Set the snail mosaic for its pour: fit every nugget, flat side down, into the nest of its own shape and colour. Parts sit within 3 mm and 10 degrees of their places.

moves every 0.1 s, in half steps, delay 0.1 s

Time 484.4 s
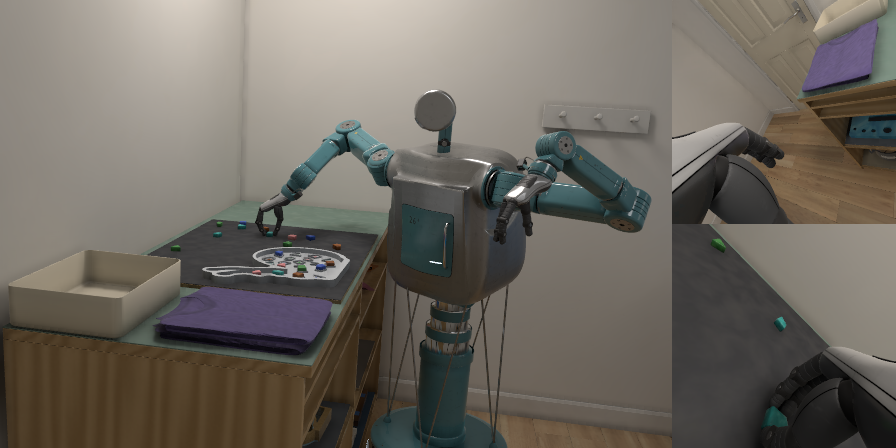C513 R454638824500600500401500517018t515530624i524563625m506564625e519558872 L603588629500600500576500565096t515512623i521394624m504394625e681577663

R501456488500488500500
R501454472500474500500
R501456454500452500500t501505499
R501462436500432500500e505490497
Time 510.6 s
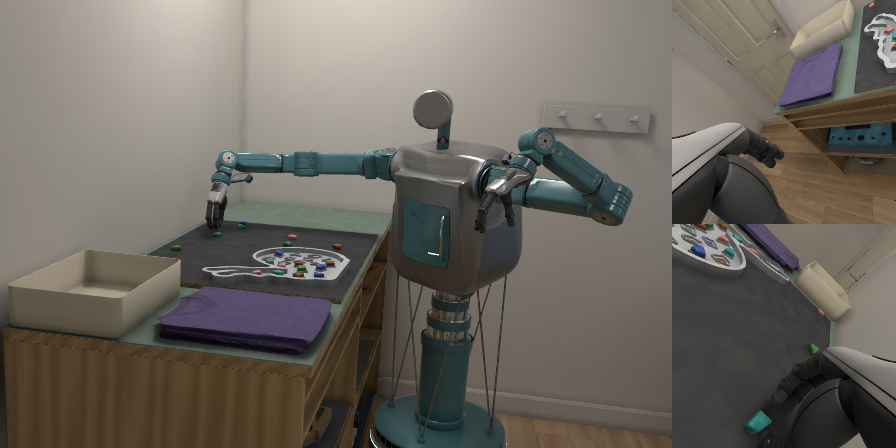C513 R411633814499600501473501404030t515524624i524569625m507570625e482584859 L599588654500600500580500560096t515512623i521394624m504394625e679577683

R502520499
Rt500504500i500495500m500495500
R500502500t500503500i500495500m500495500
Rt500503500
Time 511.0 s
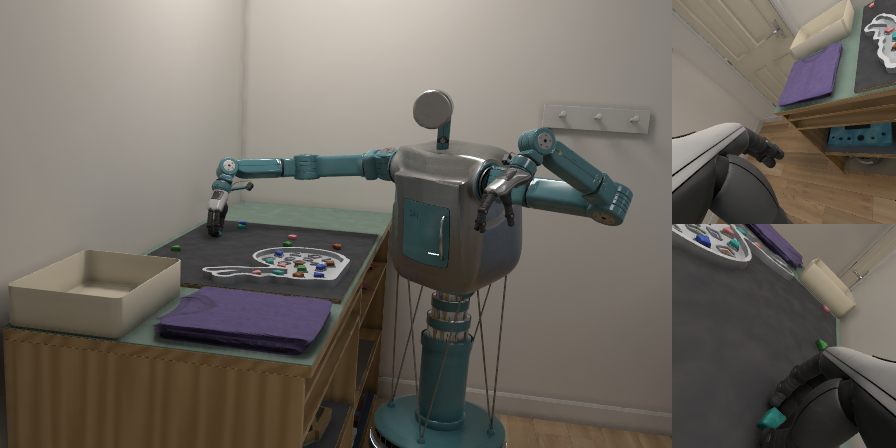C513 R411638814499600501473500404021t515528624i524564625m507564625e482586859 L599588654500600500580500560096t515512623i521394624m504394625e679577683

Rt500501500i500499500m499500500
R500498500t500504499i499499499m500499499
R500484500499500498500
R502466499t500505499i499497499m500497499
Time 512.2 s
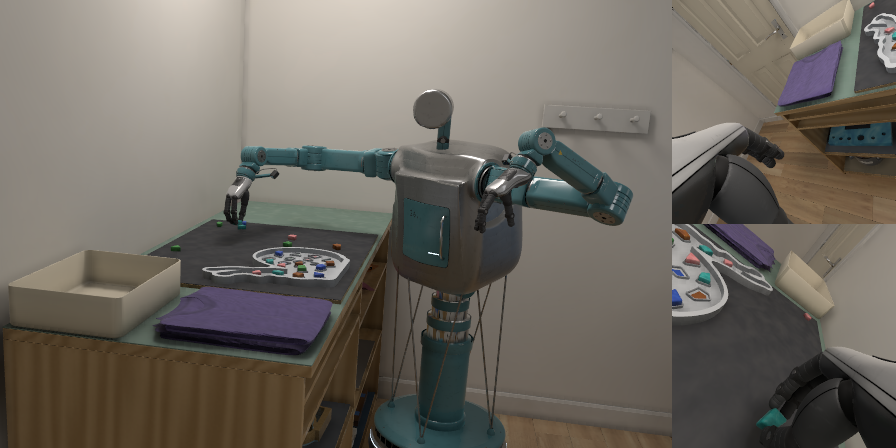C513 R431623796500600500446500416017t516529624i523562625m506562625e488579872 L599588654500600500580500560096t515512623i521394624m504394625e679577683

R588496417497536499500e482494469
R589498419497536499500
R589498419499538498500
R586502418499538498500
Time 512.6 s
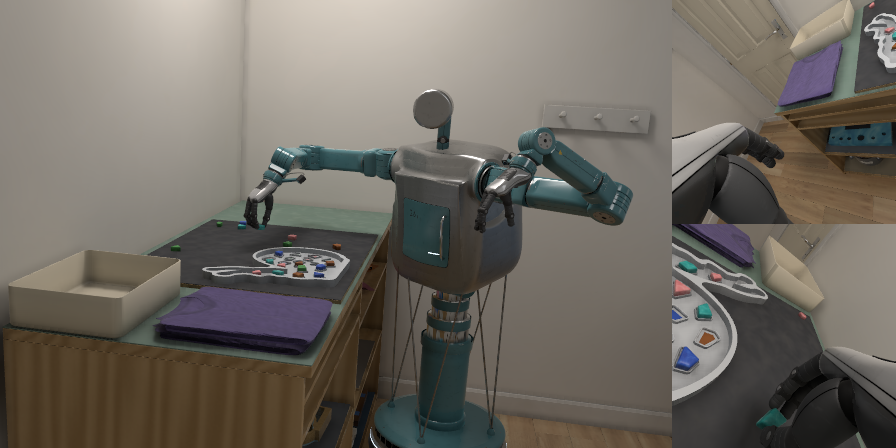C513 R451622779500600500425500433017t516529624i523562625m506562625e485579866 L599588654500600500580500560096t515512623i521394624m504394625e679577683

R586504418499538498500
R587504419500538500500e468500377
R586506418500538500500e478498365
R586508418500538500500
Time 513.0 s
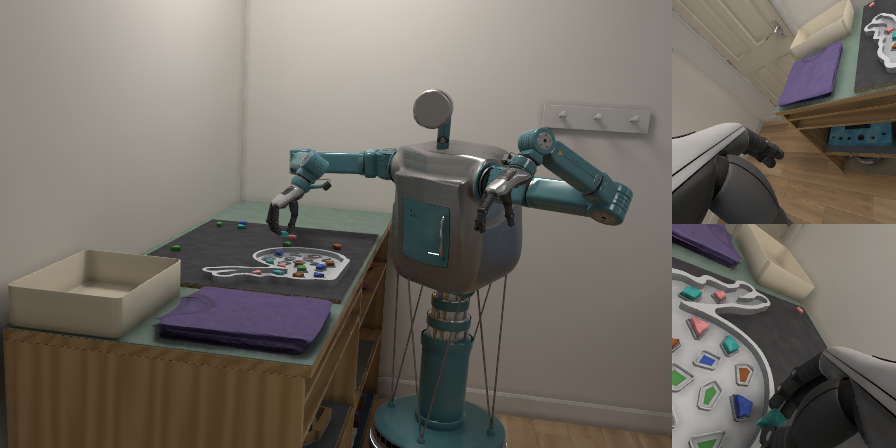C513 R470623761500600500410500457017t516529624i523562625m506562625e478580844 L599588655500600500580500560096t515512623i521394624m504394625e679577683

R587512419499536498500e507500352
R582512424500534500500e520478359
R562508441500526500500e525466391
R542506463500518500500t499505499i500498500e521470431
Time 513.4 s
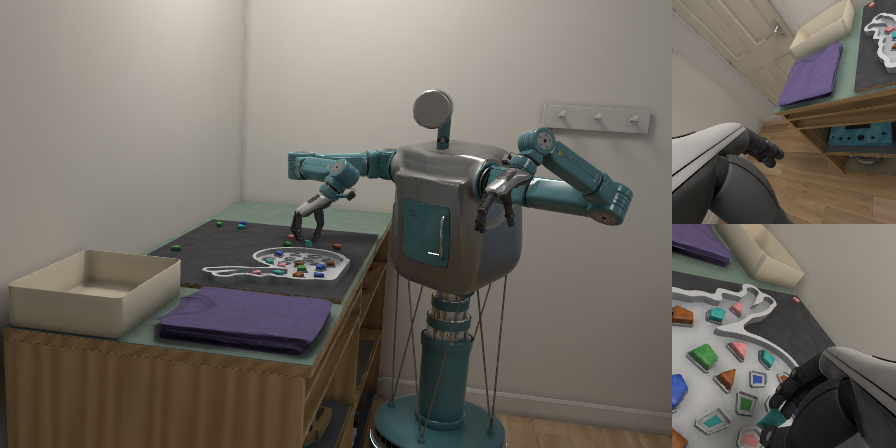C513 R489625744500600499401500483017t516529624i523562625m506562625e479579814 L599588654500600500580500560096t515512623i521394624m504394625e679577683

R520504483e510484468
hold
hold
hold
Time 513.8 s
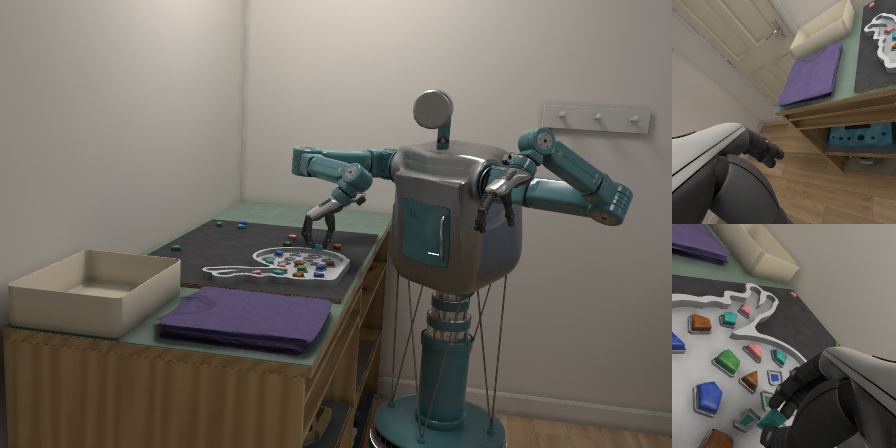C513 R494626739500600500400500491017t515530624i524562626m506562625e482575804 L599588654500600500580500560096t515512623i521394624m504394625e679577683

R494520492502494499500e500496500
R487540484502488499500e500494500
R488540486500490500500e500502500
R492532493e500510500
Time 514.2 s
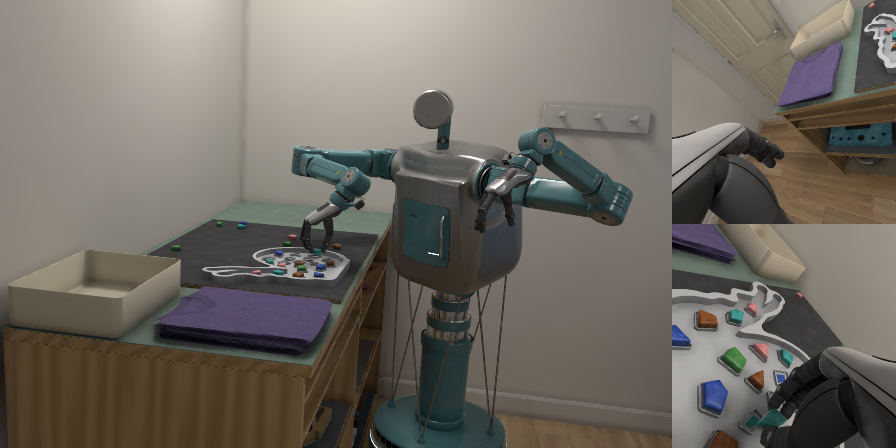C513 R493630738500600500401500487017t515530624i524562626m506562625e482574804 L599588654500600500580500560096t515512623i521394624m504394625e679577683

R496524497500498500500
R499516498
R502512499
R500510500
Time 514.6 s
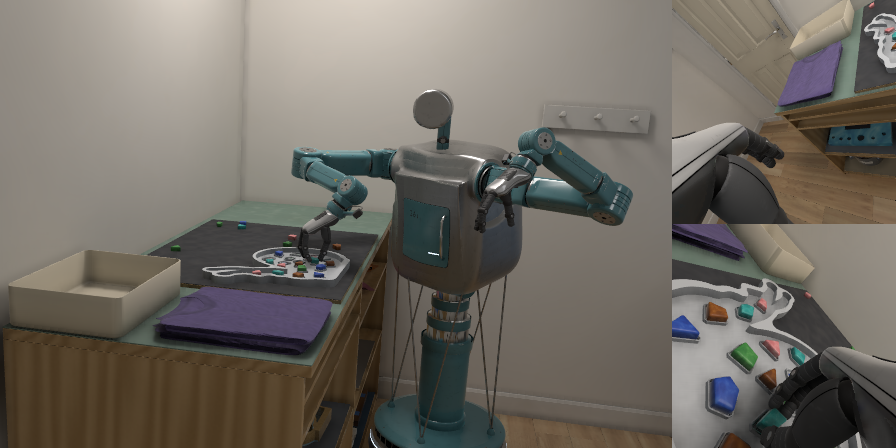C513 R492636737500600500401500484017t515530624i524562626m506562625e482576804 L599588654500600500580500560096t515512623i521394624m504394625e679577683

R500506500
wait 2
Rt500502500i500499500m500499500
Rt501500500i500500501m500499500
Rt500499500i500501500m500501500
Rt500498500i500502500m500502500
Rt500498500i500503499m500503500
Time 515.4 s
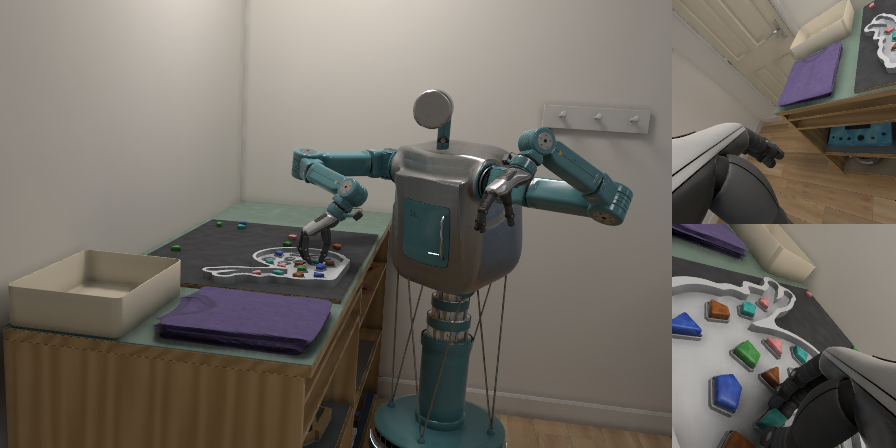C513 R492637736500600500401500484018t515529625i524562626m506562625e482577804 L599588654500600500580500560096t515512623i521394624m504394625e679577683

Rt500497500i500504500m500503500
Rt500496500i500505500m500503500
hold
Rt500499500i500501500m500502500
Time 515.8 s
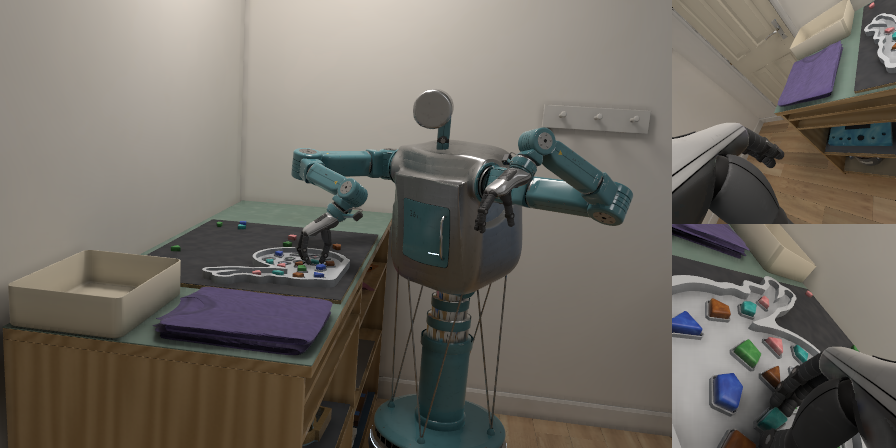C513 R492637736500600500401500484025t515526625i524566626m506565625e482577804 L599588654500600500580500560096t515512623i521394624m504394625e679577683

Rt500501500
R498488501t500499500i500503500m500505500
R498464501i500503500m500506501
R498452510500504500500
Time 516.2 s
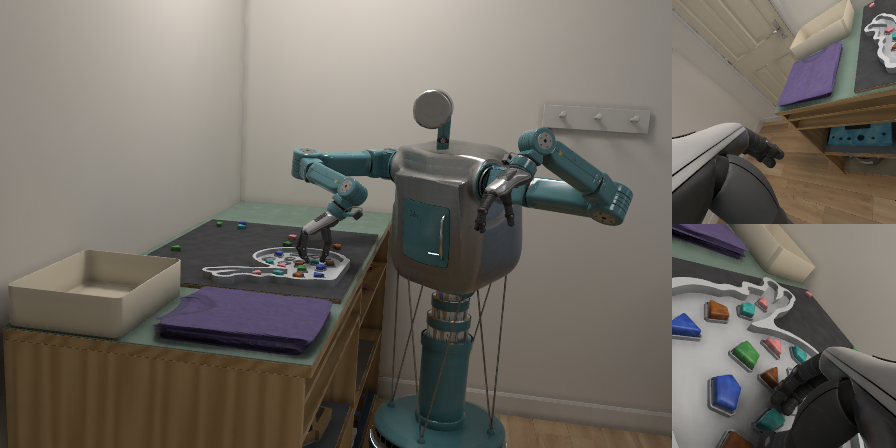C513 R492635737500600500401500484029t515524624i524569626m506569625e482577804 L599588654500600500580500560096t515512623i521394624m504394625e679577683

R494458528500512500500m500501500e493468522
R484466556500524500500m500499500e491450536
R474468585500536500500e493426553
R469474606500544500500e496422567
